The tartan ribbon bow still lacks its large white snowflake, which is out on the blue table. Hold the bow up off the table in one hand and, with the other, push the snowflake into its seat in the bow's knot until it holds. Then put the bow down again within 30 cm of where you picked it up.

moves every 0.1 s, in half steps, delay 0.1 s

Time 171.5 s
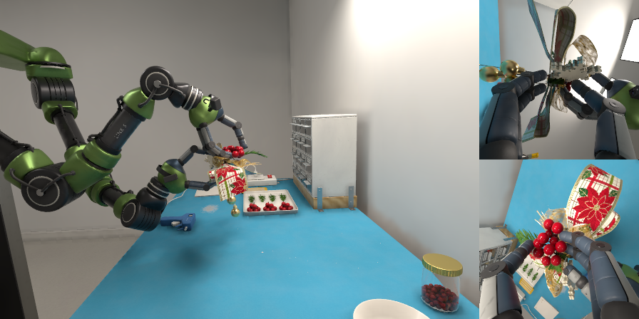C510 R490524414544590496425534443041t500452645i512509646m488511648e387536402 L482532419597477511476404513036t500527645i512474646m488474646e368541467

L509496504t500501500i500499500m500500501
L506496506
Lt500503501
Lt500502501m500499500
Lt500502501
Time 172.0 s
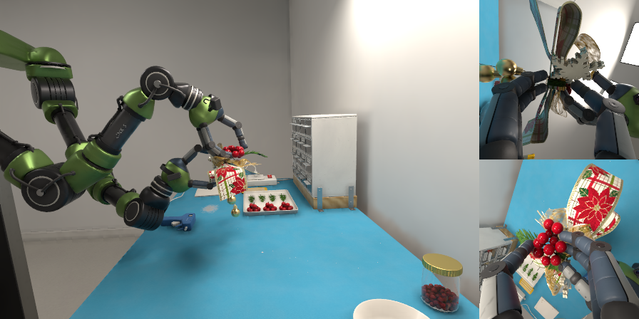C510 R490524414544590496425535443041t500452645i512509646m488511648e387536402 L484531419597478511476404515035t500527645i512474646m488474647e370539465

hold
hold
hold
hold
hold
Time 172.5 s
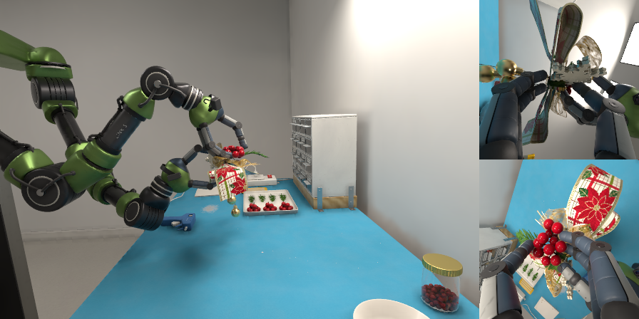C510 R490524414544590496425534443041t500452645i512509646m488511648e387536402 L484532419597478511476404515037t500528646i512474646m488473647e370539465

hold
hold
hold
Lt500499500
hold
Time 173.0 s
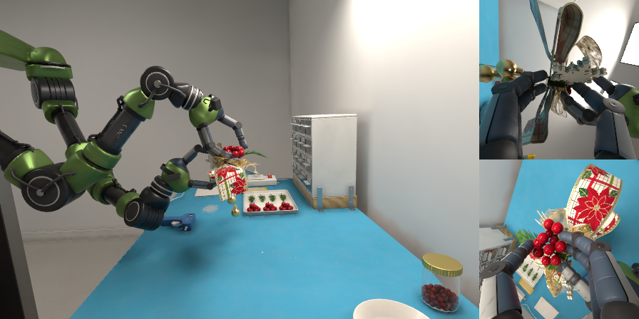C510 R490524414544590496425534443041t500452645i512509646m488511648e387536402 L484532419597478511476404515037t500528646i512474646m488473647e370539465

hold
hold
L500498500
L502500499
hold
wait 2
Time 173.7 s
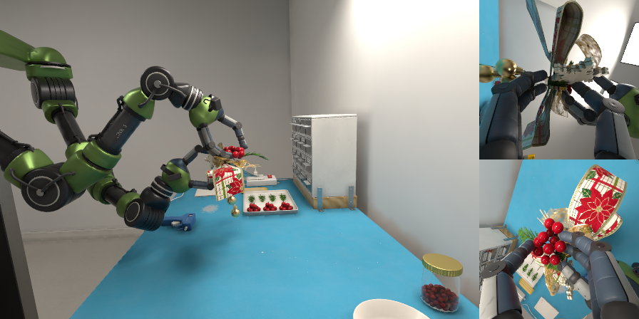C510 R490524414544590496425534443039t500453645i512509646m488511648e387536402 L484532419597478511476404515037t500528646i512474646m488473647e371538465

hold
hold
hold
hold
Lt500496500i500503501m500504500
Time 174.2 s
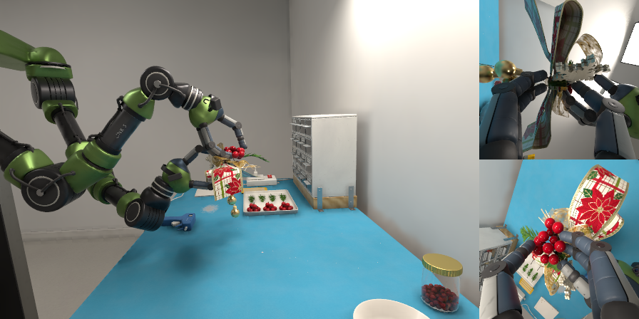C510 R490524414544590496425534443039t500454645i512509646m488511647e387536402 L484532419597478511477404515037t500528646i512474646m488473647e371538465

Lt500494500i500504501m500505500
Li500505500m500505500
Lt500500499i500506500m500501500
Lt500501499i500506499
Lt500498499i500501499m500502499
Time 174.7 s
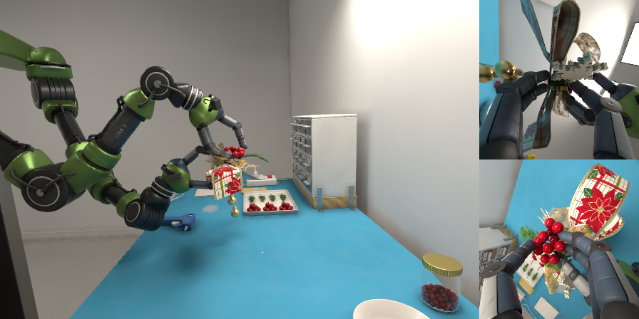C510 R490524414544590496425535443039t500454645i512509646m488511647e387536402 L484532419597478511477404515031t500525646i512478647m488476647e371538465

Lt500493499i500502499m500504499
Lt500492499i500503499m500504499
Lm500504499
hold
hold
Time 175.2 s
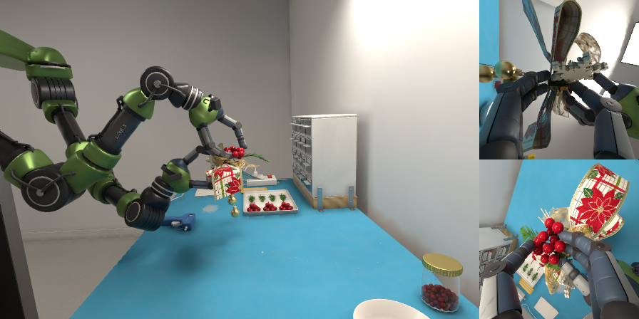C510 R490524414544590496426535443039t500454645i512509646m488511647e387536402 L484532419597478511477404515029t500523646i512479647m488476647e371538465

hold
hold
hold
hold
hold
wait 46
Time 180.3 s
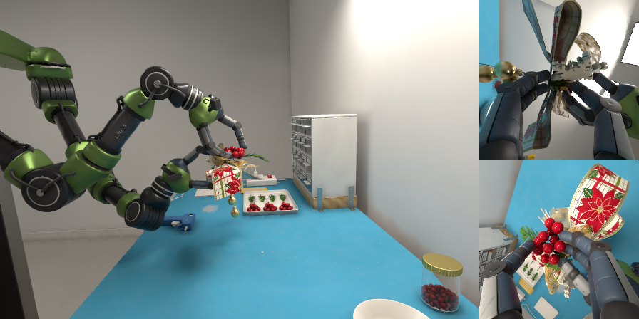C510 R490524414544590496426535443039t500454645i512509646m488511647e387536402 L484532419597478511477404515029t500523646i512479647m488476647e371538465

hold
hold
hold
hold
hold
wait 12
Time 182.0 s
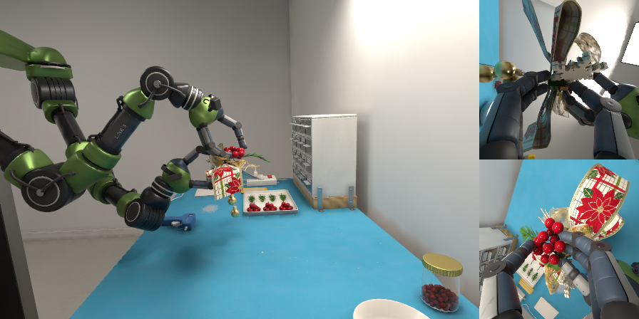C510 R490524414544590496426535443039t500454645i512509646m488511647e387536402 L484532419597478511477404515029t500523646i512479647m488476647e371538465

hold
hold
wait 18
Li500503499
Lt500498499i500501499m500502499
Lt500502500i500497500m500499500
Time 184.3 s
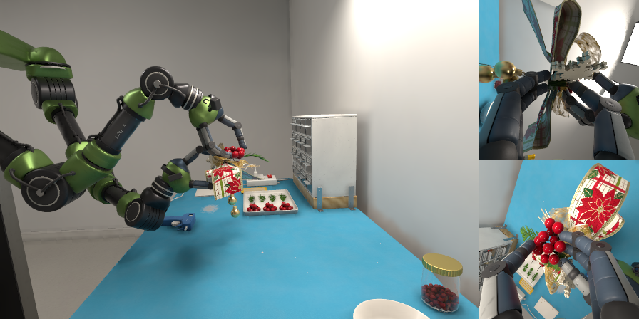C510 R490524414544590496426535443039t500454645i512509646m488511647e387536402 L484532419597478511477404515029t500523646i512479647m488476647e371538465

Lt500504500i500495500m500498500
Lm500498500
Lt500503500m500498500
hold
hold
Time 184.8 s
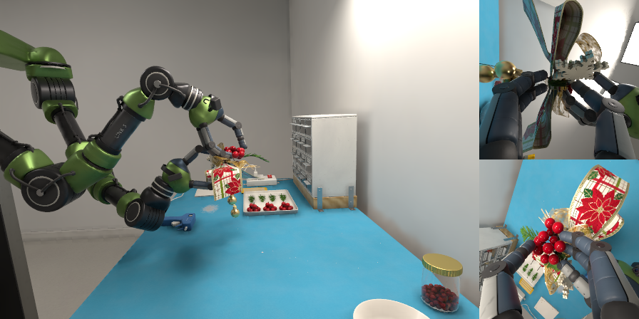C510 R490524414544590496425535443039t500454645i512509646m488511647e387536402 L484532419597478511477404515036t500527646i512474647m488474647e371538465

hold
Lt500499500
hold
hold
L494498501
L491498500
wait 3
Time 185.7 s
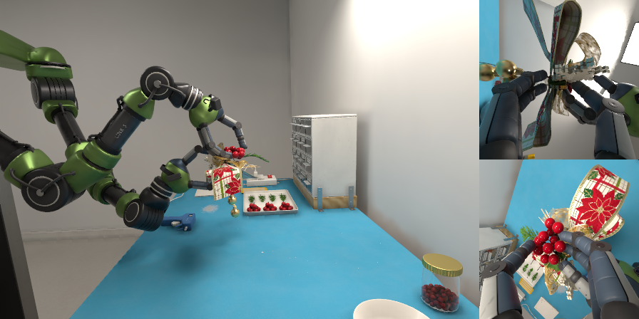C510 R490524414544590496425534443039t500454645i512509646m488511647e387536402 L484532418597478511477404515037t500527646i512474647m488474647e371539465

Lt500500499
L496496502
hold
hold
L496498502
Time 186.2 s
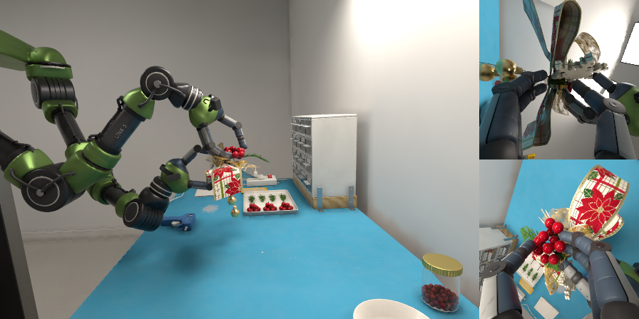C510 R490524414544590496425534443039t500454645i512509646m488511647e387536402 L484532418597478511477404515037t500527645i512474647m488474647e370539465

hold
hold
hold
hold
hold
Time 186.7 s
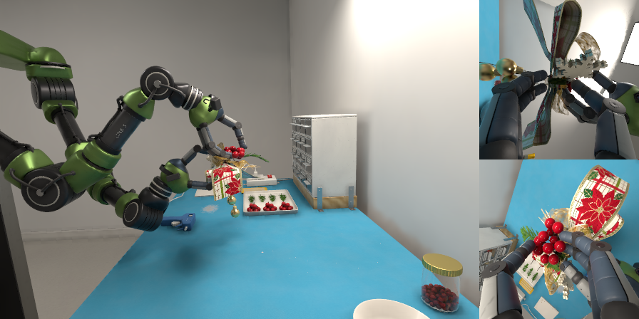C510 R490524414544590496425534443039t500454645i512509646m488511647e387536402 L483532418597478511477404515037t500527645i512474647m488474647e370539465

R496498502501498497500 L497498504507508501500
R496498502502494495500 L497498504515518503500
R496498502503490494500 L497498506523524504500
R496498502503488494500 L494496506525528505500
R496498502503490494500 L494496506525528505500
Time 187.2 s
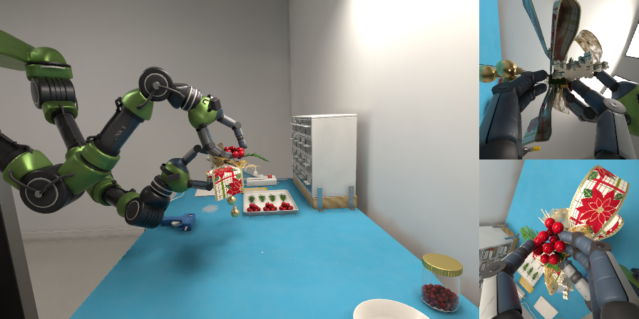C510 R490524414546589498428536441039t500454645i512509646m488511647e386537401 L484532418598479503479403511037t500527645i512474647m488474647e368543469

R496498502502490492500 L494498506523526505500
L496498505516520505500
hold
hold
R498498501
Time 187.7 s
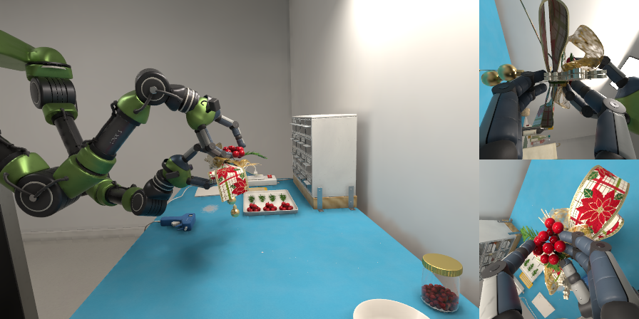C510 R490524414550587502433540438039t500454645i512509646m488511647e384539400 L483532418598483486483401500037t500527645i512474647m488474647e362550478

hold
hold
hold
hold
L498498501t500499500i500502500m500502500
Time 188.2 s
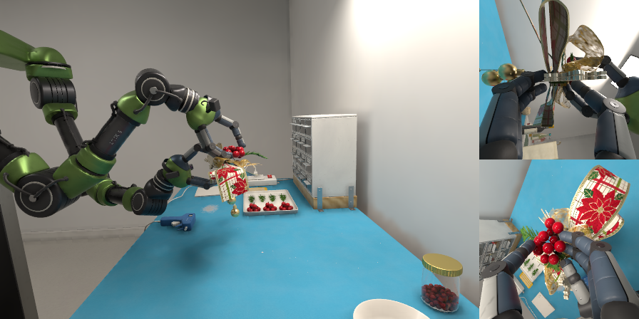C510 R490524414550587503433540438039t500454645i512509646m488511647e384539400 L483532418597483484483401500037t500527645i512474647m488474647e362551478

L500498500t500497499i500503499m500504499
L503496501t500499500i500501500m500501500
L503496501t500496499i500503499m500503499
Lt500500501i500501500m500501500
Rt500502500i500499500m500496499 Li500500501m500499500
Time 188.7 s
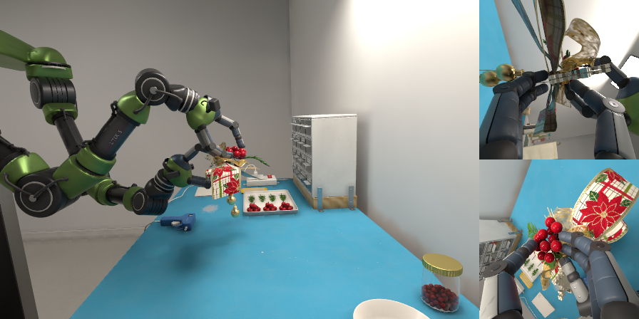C510 R490524414550587503433540438033t500457645i512508645m488507646e384539400 L484531418597483484483401500032t500525644i512476646m488476646e363550478

Rt500502500i500498501 Li500499501
Ri500498500m500498500
Rt500503500i500499501m500499501
Rt500505500i500496501m500497501
Rt500505500m500496501
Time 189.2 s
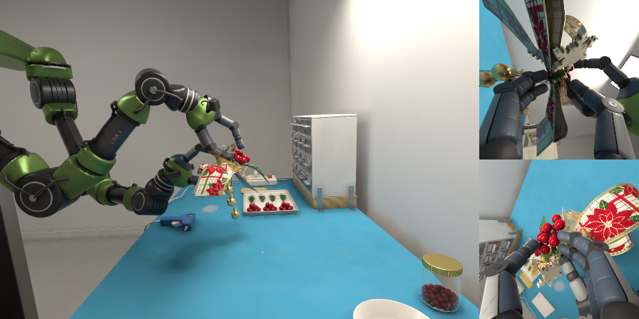C510 R490524414550587503433540438028t500460646i512506646m488505646e384539400 L484531418597483484483401500034t500526645i512475647m488475646e363550478

Rt500505500i500495500m500496500
Rt500505500i500496500 Li500501499
Rt500505500
Rt500505500m500499500
Rt500505500
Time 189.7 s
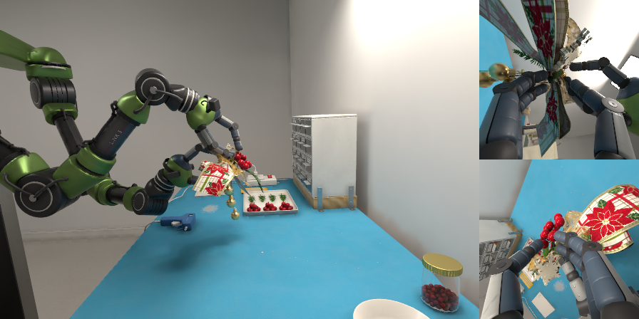C510 R490524414550587503433540438016t500467646i512501647m488501647e384539400 L484531418597483484483401500034t500526645i512475646m488475646e363550478

Rt500505500
Rt500505500
Rt500505500
Rt500505500i500504500m500503500
Rt500505500
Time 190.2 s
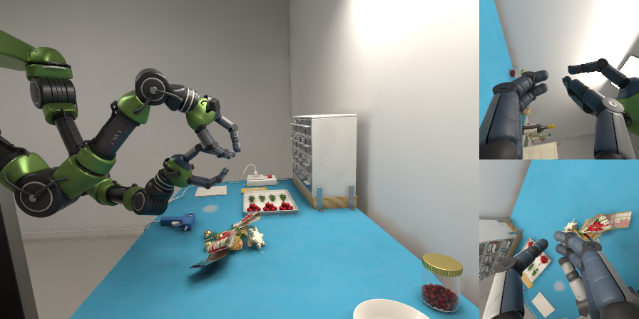C510 R490524414550587503433540438009t500475646i512500647m488501647e384539400 L484531418597483484483401500034t500526645i512475646m488475646e363550478

Rt500505500
Rt500505500
Rt500505500
Rt500505500
Rt500505500
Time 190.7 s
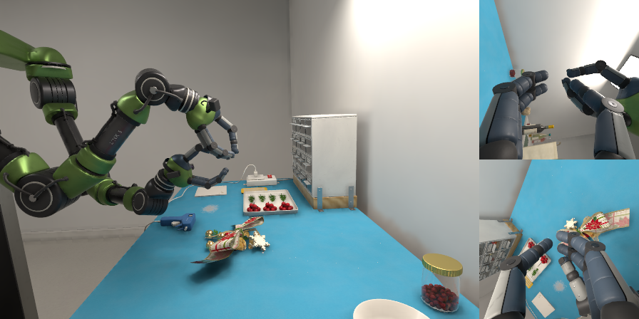C510 R490524414550587503433540438005t500481646i512504647m488503647e384539400 L484531418597483484483401500034t500526645i512475646m488475646e363550478

Rt500505500
Rt500505500
Rt500505500
Rt500505500
Rt500505500
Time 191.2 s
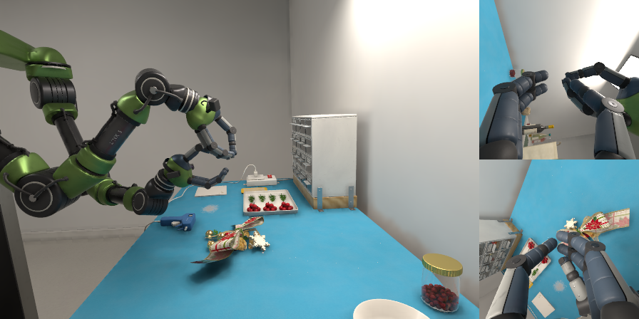C510 R490524414550587503433540438000t500489646i512504647m488503647e384539400 L484531418597483484483401500034t500526645i512475646m488475646e363550478

Rt500501499i500499499m500500499
R498496501t500503499i500497499m500498499 L496498502t500499500m500501500
R497476479t500496500i500503500m500504500 L467504506t500497499i500502500m500502500
R495450446t500481502i500521502m500521502 L427510512t500499500i500500501m500500501
R489442408t500471501i500531501m500531501 L421506522496494502500t500496499i500503500m500503500
R482456382t500467500i500534500m500534500 L446492530490488507500t500501500i500500501m500501500
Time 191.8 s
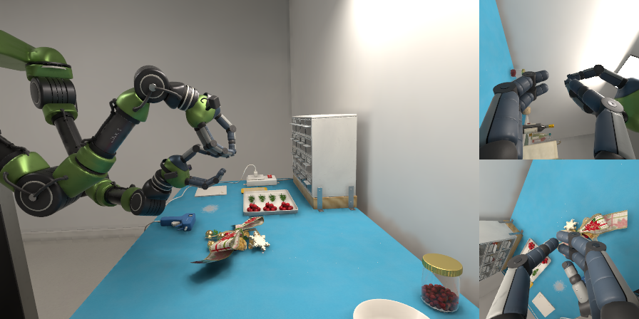C510 R490522411550587503433540438003t500488646i512508647m488508647e386537399 L480532419597484485483401500031t500524645i512476646m488476646e359552480

R478478367i500526499m500526499 L496476539484480513500m500501500
R476492360 L536468542481474519500t500502501
R477494358 L560468543478472526500
R475494359i500503499m500503499 L568470541478472530500i500500499
R474494359 L565478535481474536500
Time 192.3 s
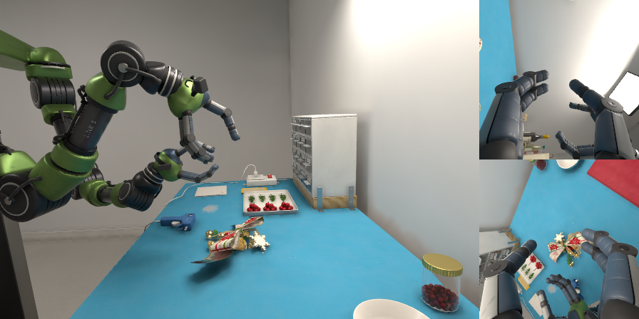C510 R486516386550587503433541438071t500455646i512543647m488543647e386536385 L479529426600492498492401508031t500525645i512476647m488477647e357554480

R472494360 L560486531483478539500
R481496381491498496500 L554496523483482541500
R492496409479494491500 L548506517484486543500
R506496440466490489500 L541516509488490545500
R513494457460488485500 L534526504489496547500
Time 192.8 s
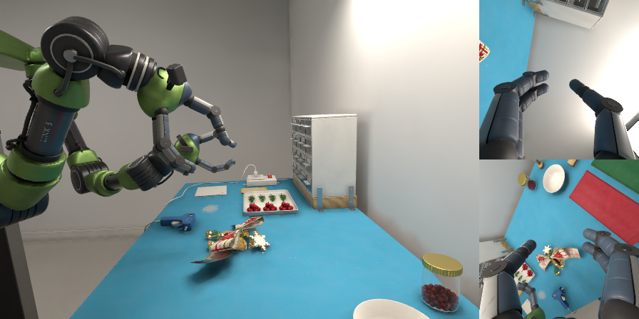C510 R482516359552586500435540436072t500455646i512544646m488544646e384534372 L491528432597519513516403521031t500525646i512476646m488477647e366547474

R515492465457486484500 L524534498492500548500
R514492467455486484500 L516542491494504549500
R515490469455484484500 L508548485496508548500
R516488471456484485500 L501554481498512547500
R515486474456484485500 L495560478500516546500
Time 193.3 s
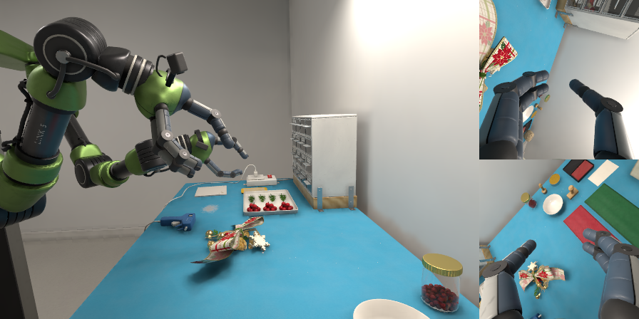C510 R486515351561577482445525420072t500455646i512544646m488544646e383534371 L497536431586550512546415525031t500525646i512476646m488477647e372541471

R516486475456484485500 L489564476502520545500
R515484478456484485500 L483564473501522543500
R514482479456484485500 L478566471501524543500
R513480482456484485500 L472566470501526540500
R514480483455484488500 L468566467500528538500
